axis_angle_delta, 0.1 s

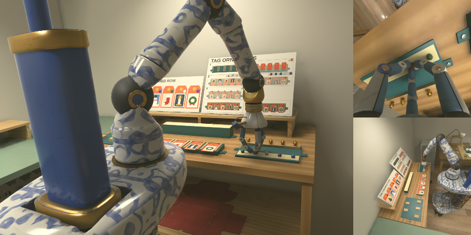R 433 -238 874, -1 0 -100, 87 50 -1, 9, tips 0 -12 146, 11 6 146, -11 6 146. Base. Camera -490 -428 1248, 85 47 -24, 46 -88 -9

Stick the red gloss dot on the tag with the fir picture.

position: 0.0 0.6 1.7; rotation: 0.29 -0.93 0.24 0.1; gripper: 0.0; thumb: 0.0 0.3 -0.2; index: -0.6 -0.3 -0.3; middle: 0.5 -0.3 -0.3
base: 0.0 0.0 0.0
